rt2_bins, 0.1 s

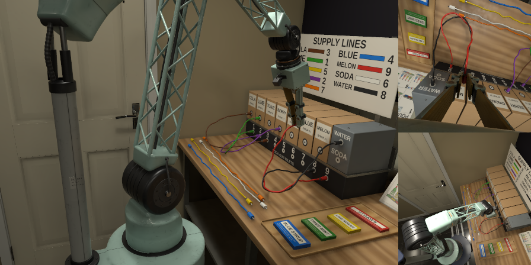R 235 -630 290, 6 -34 -94, 99 14 1, 15. Base. Camera -791 156 638, 89 -32 -32, -33 -94 2

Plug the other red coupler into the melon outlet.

0 125 120 118 128 128 120 255 128 128 128
